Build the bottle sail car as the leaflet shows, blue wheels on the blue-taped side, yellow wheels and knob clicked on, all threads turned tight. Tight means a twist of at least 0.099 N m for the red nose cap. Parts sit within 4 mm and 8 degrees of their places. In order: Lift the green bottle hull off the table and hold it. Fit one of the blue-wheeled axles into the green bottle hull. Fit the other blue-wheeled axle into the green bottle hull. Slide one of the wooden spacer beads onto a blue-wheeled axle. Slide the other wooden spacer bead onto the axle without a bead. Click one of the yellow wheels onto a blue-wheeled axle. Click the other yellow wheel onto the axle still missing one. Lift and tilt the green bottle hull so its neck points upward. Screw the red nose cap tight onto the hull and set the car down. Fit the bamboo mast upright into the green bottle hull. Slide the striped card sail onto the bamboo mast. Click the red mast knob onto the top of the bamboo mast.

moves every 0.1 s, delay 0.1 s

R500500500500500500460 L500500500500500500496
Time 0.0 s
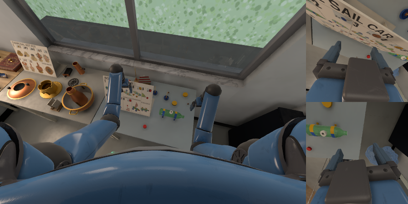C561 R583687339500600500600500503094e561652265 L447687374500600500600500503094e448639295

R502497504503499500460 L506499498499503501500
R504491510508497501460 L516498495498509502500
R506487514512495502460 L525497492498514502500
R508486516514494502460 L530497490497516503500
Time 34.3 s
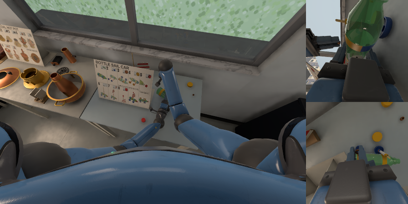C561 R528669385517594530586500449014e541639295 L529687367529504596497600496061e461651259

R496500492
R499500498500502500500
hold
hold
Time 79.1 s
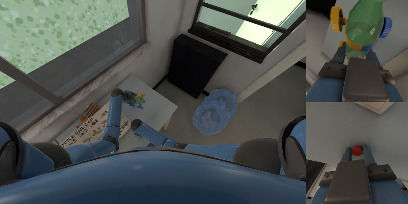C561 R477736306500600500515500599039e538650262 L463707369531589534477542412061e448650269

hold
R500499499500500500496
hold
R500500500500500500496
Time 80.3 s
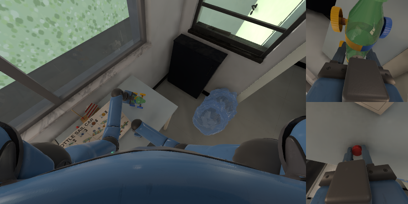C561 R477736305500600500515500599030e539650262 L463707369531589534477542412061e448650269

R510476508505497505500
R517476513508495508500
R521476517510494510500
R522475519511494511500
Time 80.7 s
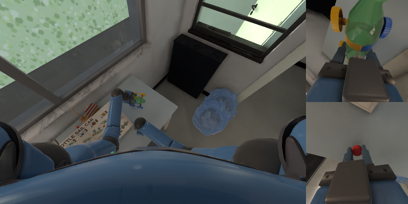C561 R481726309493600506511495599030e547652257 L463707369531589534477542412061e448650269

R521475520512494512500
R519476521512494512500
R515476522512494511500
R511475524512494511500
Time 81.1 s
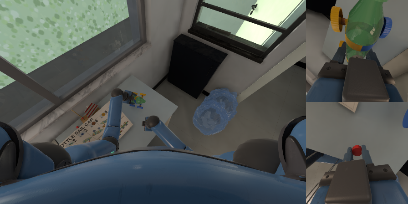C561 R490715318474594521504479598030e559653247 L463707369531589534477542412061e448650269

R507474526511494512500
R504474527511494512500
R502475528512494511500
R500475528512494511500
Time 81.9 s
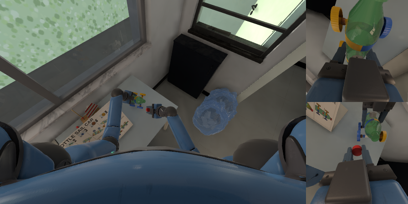C561 R492693342438567540500448586030e559653244 L463707369531589534477542412061e448650269

R496483519507496507500
R497488514505497505500
R498494507
R499497502501500501500
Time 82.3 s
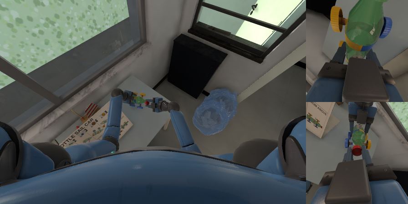C561 R490685351428555543501439579030e557653249 L463707369531589534477542412061e448650269

hold
hold
R500500499
hold
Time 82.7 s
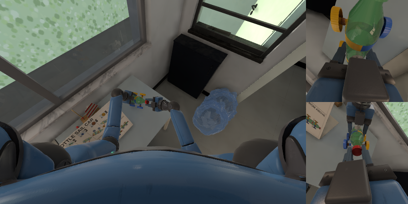C561 R490684351428554544502438579030e557653250 L463707369531589534477542412061e448650269

R498502501
R494504504
R492505505500499501500
R492505504
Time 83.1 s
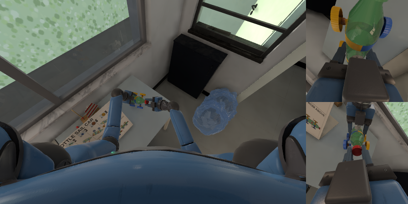C561 R489685352428554543501438579030e556653251 L463707369531589534477542412061e448650269

R493504504
R495504503
R496504502
R496502502
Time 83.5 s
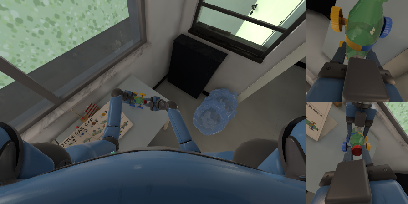C561 R486688354427553543501438579030e556653253 L463707369531589534477542412061e448650269

R497501502
R497502502
hold
R498501501
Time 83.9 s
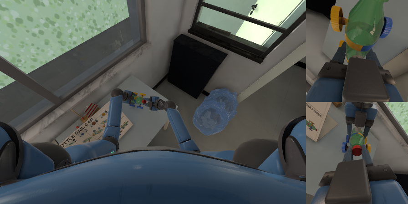C561 R485688355427553543502438579030e555653254 L463707369530589534477541412061e448650269

hold
hold
R499501501491507505500
R499501501481514511500
R499501501472520517500
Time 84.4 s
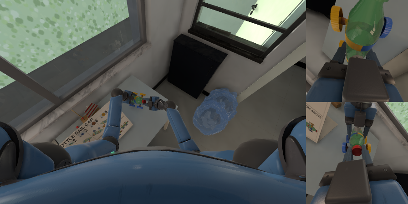C561 R484689355427553543507442582030e555653254 L463707369530589534477541412061e448650269

R499501501466524520500
R499501501464526521500
R499501500463527522500
R499501500463527522500
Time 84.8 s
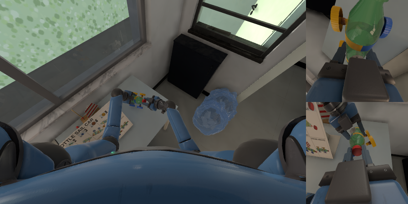C561 R484689355427553543546492588030e555653255 L463707369530589534477541412061e448650269

R499501500463527522500
R499501501462527522500
R499501501462527522500
R499501501463527522500
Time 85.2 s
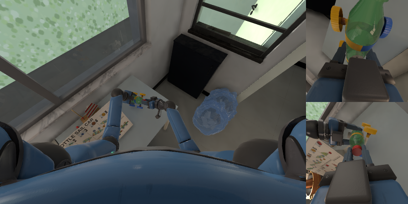C561 R484689355427553543568553551030e555653255 L463707369530589534477541412061e448650269

R499501500463527522500
R499501500463527522500
R499501500463527522500
R499501500463527522500
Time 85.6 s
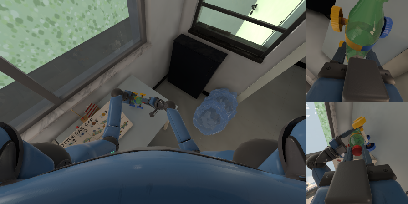C561 R484689355427553543552584486030e555653254 L463707369531589534477541412061e448650269

R499501500463527522500
R499501500462526522500
R499501500462526522500
R500501500462527522500
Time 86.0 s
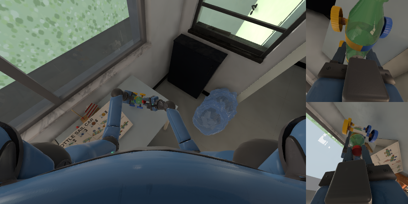C561 R484689355427552543507569428030e555653254 L463707369531589534477541412061e448650269

R500501500463527522500
R499501500463527522500
R499501500462526522500
R499501500462526522500
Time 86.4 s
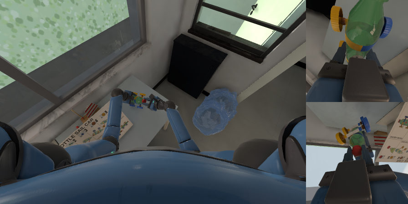C561 R484689355427552544458516411030e555653254 L463707369530589534477541412061e448650269

R499501500464526521500
R499501500469522518500
R499500500476517514500
R499500500486509508500
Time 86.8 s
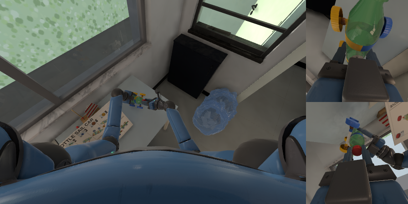C561 R484689355427553543433458439030e555653254 L463707369530589534477541412061e448650269

R499500500495503503500
hold
hold
R499501500500500500510
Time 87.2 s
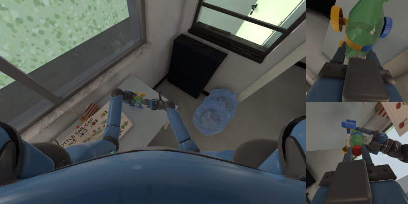C561 R484689355427553543432446451030e555653255 L463707369530589534477541412061e448650269

hold
hold
R500500500
hold
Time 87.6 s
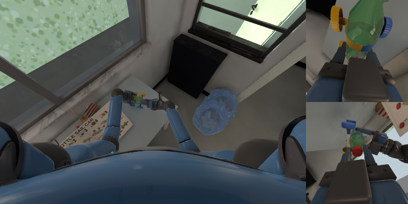C561 R484689355427553543432446451040e555653255 L463707369531589534477542412061e448650269

hold
R500500499505496497500
R500500499514489491500
R500500500524482485500
R500499500533476481500
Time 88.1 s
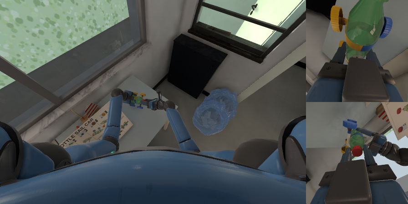C561 R484689355427553543433456441040e555653255 L463707369531589534477542412061e448650269

R500500500537473478500
R501500500539472477500
R500499500539472477500
R500500500539472476500
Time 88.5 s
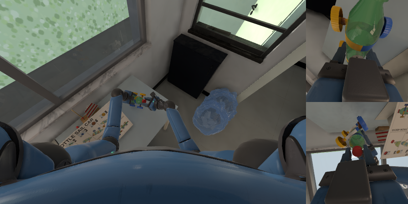C561 R484689355427553543459516410040e555653255 L463707369531589534477542412061e448650269

R500500500539471476500
R500499500539471476500
R500499500539472477500
R500500500539472477500
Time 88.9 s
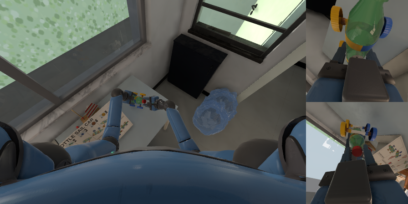C561 R484689355427553543512572431040e555653255 L463707369531589534477542412061e448650269

R500500500539472477500
R500499500539472476500
R500499499539472476500
R500500499539471476500
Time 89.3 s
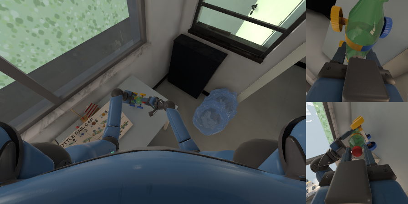C561 R484689355427553543556582495040e555653255 L463707369531589534477542412061e448650269

R500500500539471477500
R500499500539472477500
R500500500539472476500
R500500500539472476500
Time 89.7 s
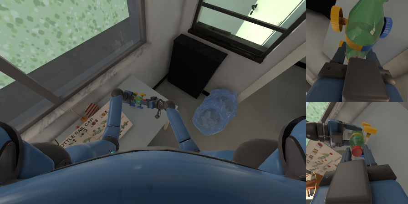C561 R484689355427552543566542562040e555653255 L463707369531589534477542412061e448650269

R500499500539472476500
R500500499539472476500
R500500499539471477500
R500500500538471477500
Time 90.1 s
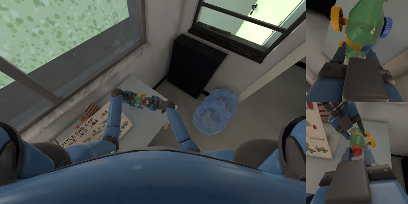C561 R484689355427553543535474590040e555653255 L463707369531589534477542412061e448650269

R500499500539472476500
R500500499539472476500
R500500499539472477500
R500500500539472477500
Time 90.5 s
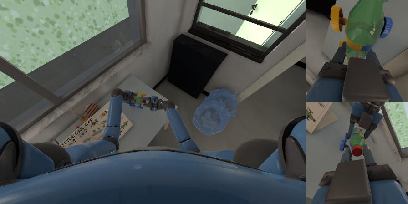C561 R484689355427553543481424562040e555653255 L463707369531589534477542412061e448650269

R500500500535474479500
R500500500529479483500
R500500500519486489500
R500500499508494495500
